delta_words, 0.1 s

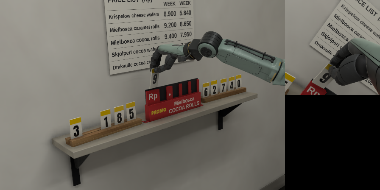R 50 217 1273, -40 80 44, -53 -60 60, 0, tips 23 66 141, 28 79 152, 5 83 150, -16 101 145. Base. Camera 428, -1 23 97, 100 6 0

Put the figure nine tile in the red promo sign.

R right 30 up 2 away 31 tipnear 2 cw 1 tipright 3t505516491i499482495m500496499 B500500500
